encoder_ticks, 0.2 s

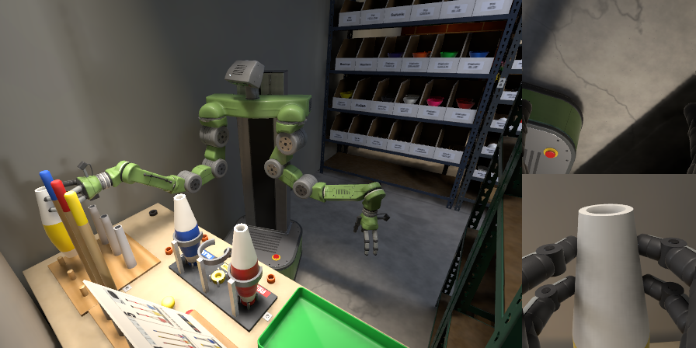R joints 19 10 65 54 4 -45 108, 747 -447 916, 91 -40 0, -40 -91 0, 37, tips 18 -27 145, 18 26 145, -18 32 146, -18 -33 146. L joints 74 -28 81 54 129 137 -106, 187 561 513, 0 0 -100, 94 33 0, 126, tips 18 74 147, 18 -74 147, -18 -74 147, -18 74 147. Torso joints 345. Base. Camera 1194 445 1341, -84 -30 -45, -32 95 -5
2261,2158,2784,2667,2090,1532,3280,37,18,-27,145,18,26,145,-18,32,146,-18,-33,146,2889,1727,2973,2662,3514,3602,840,126,18,74,147,18,-74,147,-18,-74,147,-18,74,147,345,0,0,2048

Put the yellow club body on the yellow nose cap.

2226,2117,2816,2700,2149,1514,3243,22,18,2,132,18,-16,122,-18,-17,121,-18,17,120,2889,1727,2973,2661,3514,3602,840,126,18,74,147,18,-74,147,-18,-74,147,-18,74,147,345,0,0,2048
